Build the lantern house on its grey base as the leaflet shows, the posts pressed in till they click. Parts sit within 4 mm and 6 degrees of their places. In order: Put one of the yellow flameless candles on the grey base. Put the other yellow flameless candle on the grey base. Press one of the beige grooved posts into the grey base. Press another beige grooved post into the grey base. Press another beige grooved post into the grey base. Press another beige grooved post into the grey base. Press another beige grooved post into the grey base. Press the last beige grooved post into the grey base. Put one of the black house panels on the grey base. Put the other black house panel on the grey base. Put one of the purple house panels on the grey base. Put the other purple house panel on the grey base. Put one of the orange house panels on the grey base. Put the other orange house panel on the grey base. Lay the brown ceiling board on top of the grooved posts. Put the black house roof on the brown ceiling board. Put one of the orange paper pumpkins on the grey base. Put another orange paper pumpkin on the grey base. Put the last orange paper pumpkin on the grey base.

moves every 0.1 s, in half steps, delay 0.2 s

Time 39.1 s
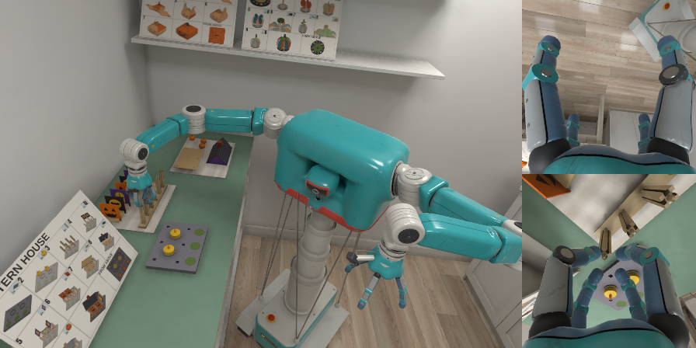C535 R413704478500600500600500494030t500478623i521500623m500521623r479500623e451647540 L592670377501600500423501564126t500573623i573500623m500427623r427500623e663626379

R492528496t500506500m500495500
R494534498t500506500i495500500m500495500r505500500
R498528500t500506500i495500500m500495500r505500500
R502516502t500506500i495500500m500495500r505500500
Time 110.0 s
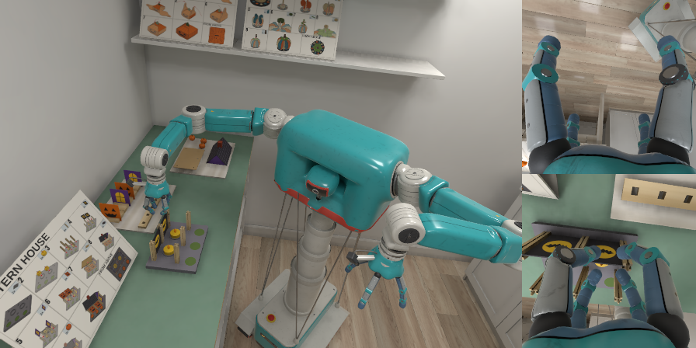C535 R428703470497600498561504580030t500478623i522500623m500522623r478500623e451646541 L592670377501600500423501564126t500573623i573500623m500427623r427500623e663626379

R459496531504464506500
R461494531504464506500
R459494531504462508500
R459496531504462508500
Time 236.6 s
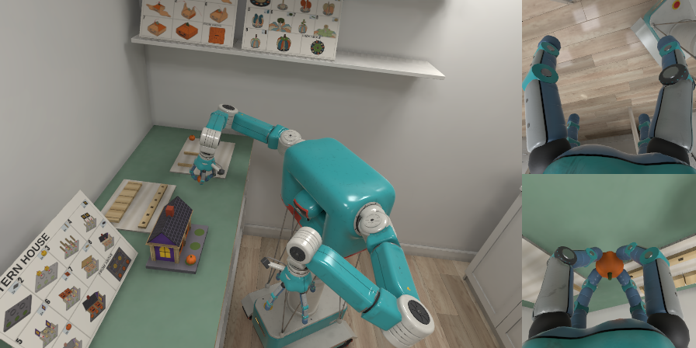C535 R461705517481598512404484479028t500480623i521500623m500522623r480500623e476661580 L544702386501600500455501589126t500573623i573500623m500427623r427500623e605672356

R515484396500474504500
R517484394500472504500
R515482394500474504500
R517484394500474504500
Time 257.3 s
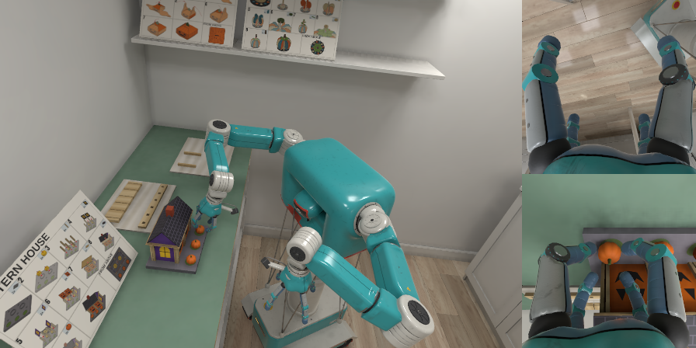C535 R469722472471596501429479433041t500473623i527500623m500528623r472500623e473663543 L544702386501600500455500589126t500573623i573500623m500427623r427500623e605672356

R490522502t500505500i494500500m500494500r504500500
R494516502t500505500i494500500m500494500r504500500
R498506500t500505500i494500500m500494500r504500500
R500500500t500499500i499500499m500499499r504500500
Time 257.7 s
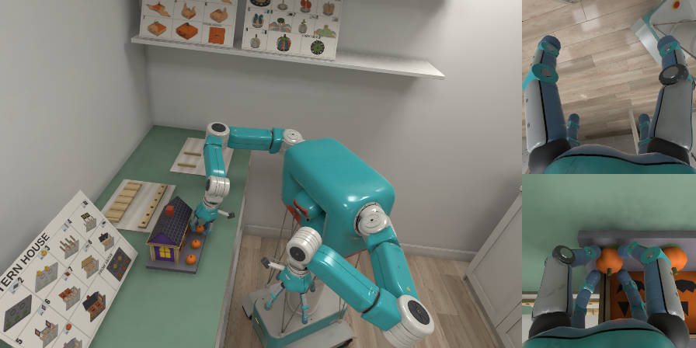C535 R466727472471596501429479433030t500479623i521500624m500522624r476500623e473666543 L544702386501600500455500589126t500573623i573500623m500427623r427500623e605672356

Rt500503499i495500498m500494498r504500499
Rt500508496i489500495m500487494r510500496
Rt500512495i483500493m500482492r515500493
Rt500512495i483500492r516500493
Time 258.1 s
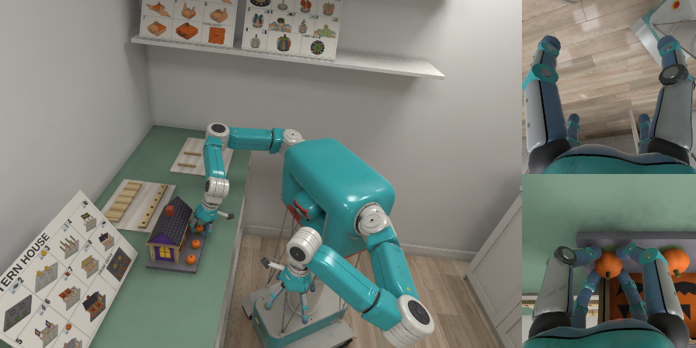C535 R466727472471596501429479433028t500479623i520500623m500521624r478500623e473666543 L544702386501600500455500589126t500573623i573500623m500427623r427500623e605672356

Ri484500492m500483492
Rt500511495
R502494502
R500492500
R498492498
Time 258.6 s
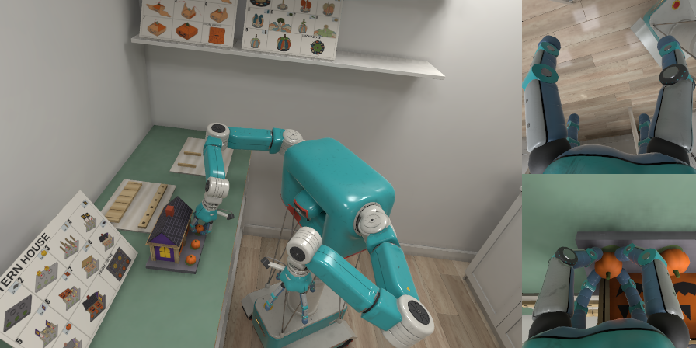C535 R466728472471596501429479433027t500480623i519500623m500520623r478500623e473666543 L544702386501600500455500589126t500573623i573500623m500427623r427500623e605672356

R498496496
R500498496
R500500498
R502502500
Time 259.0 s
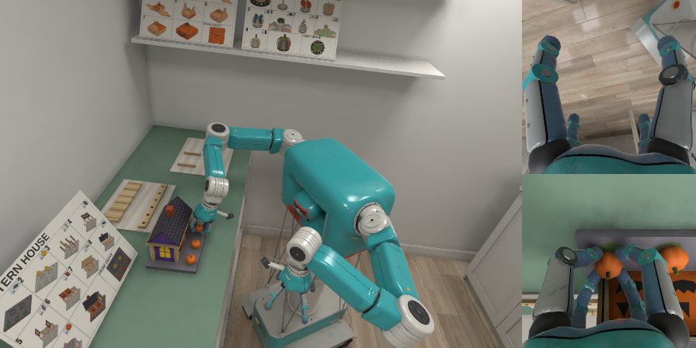C535 R466727472471596501429479433027t500480623i519500623m500520623r478500623e473666542 L544702386501600500455500589126t500573623i573500623m500427623r427500623e605672356

hold
hold
hold
R500496502
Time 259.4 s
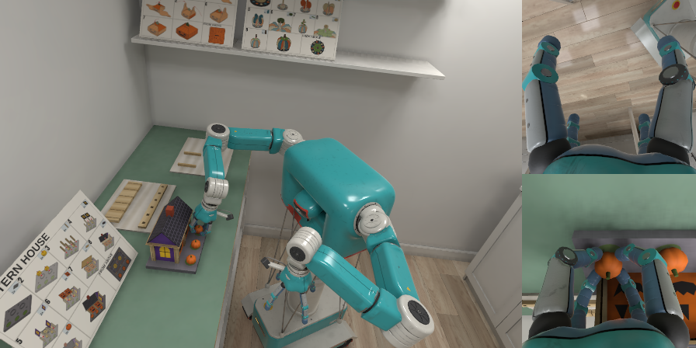C535 R466728472471596501429479433027t500480623i519500623m500520623r478500623e473666542 L544702386501600500455500589126t500573623i573500623m500427623r427500623e605672356

R502492502
R504492500
R506496498
hold
R504500500
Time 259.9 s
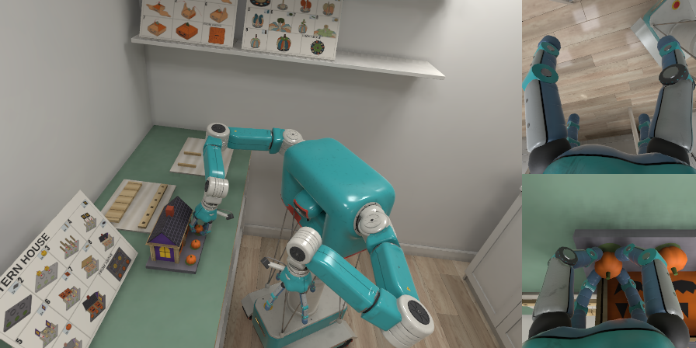C535 R466727472471596501429479433027t500480623i519500623m500520623r478500623e473666542 L544702386501600500455500589126t500573623i573500623m500427623r427500623e605672356

hold
R502500500
hold
hold
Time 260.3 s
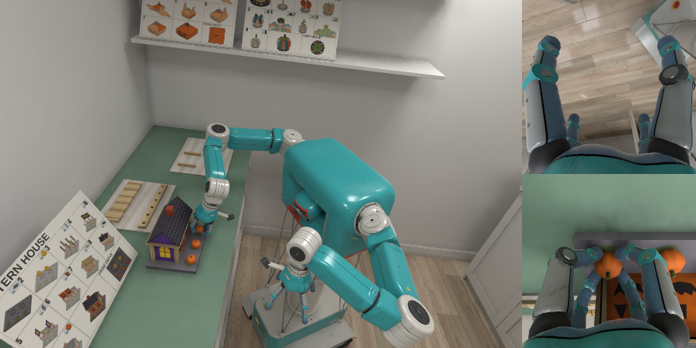C535 R466727471471596501429479433027t500480623i519500623m500520623r478500623e473666542 L544702386501600500455500589126t500573623i573500623m500427623r427500623e605672356

hold
Rt500506498i492500497m500491497r508500497
Rt500501500i499500500m500499500r501500500
Rt500498500i501500500m500501500r499500500
Rt500497500i502500500m500503500r497500500
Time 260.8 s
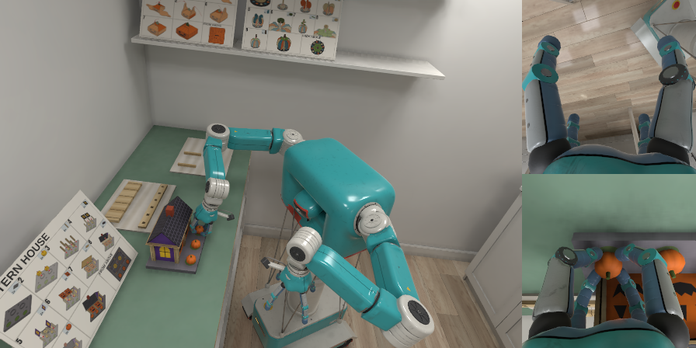C535 R466728471471596501429479433027t500480623i519500623m500521623r478500623e473666542 L544702386501600500455500589126t500573623i573500623m500427623r427500623e605672356

Rt500496499i503500499m500503499r496500499
Rt500492500i510500500m500508500r492500500
Rt500491500i511500500m500509500r492500500
Ri508500500m500507500r495500500
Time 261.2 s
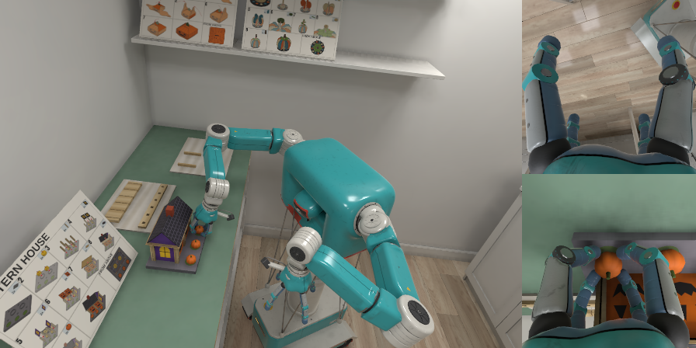C535 R466728471471596501429479433034t500476623i522500623m500524623r474500622e473666542 L544702386501600500455500589126t500573623i573500623m500427623r427500623e605672356

Rt500493501i505500500
hold
R506490502t500495501r500500501
R514472502t500495501i502500501
